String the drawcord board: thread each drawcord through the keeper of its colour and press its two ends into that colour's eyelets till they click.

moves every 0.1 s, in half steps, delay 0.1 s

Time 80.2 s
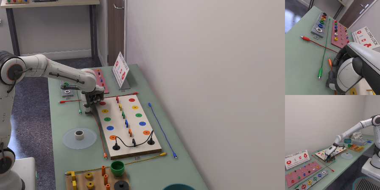C532 R439753610500600501502499600006t524547655i526586656m509561605r486557594l470556584e387639504

Rt500503500i500496501
Rt500504500i500496501
Ri500495500
Rt500504499i500495500
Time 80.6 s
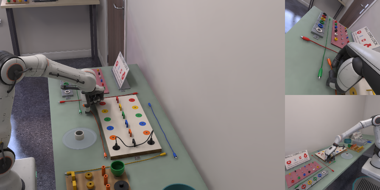C532 R439752610500600501502499600001t524550655i526582657m509561605r486557594l470556584e387639504

Rt500504499i500495500
Rt500504500i500495501
Rt500504500i500495500
Rt500504500i500495500
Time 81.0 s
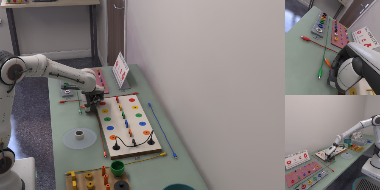C532 R439752610500600501502499600000t524554655i526577657m509561605r486557594l470556584e387639504

Rt501505499i501495499
Ri501495499
Rt501502499i501498499
Rt501506497i501494497m500501498r500501497l500500498
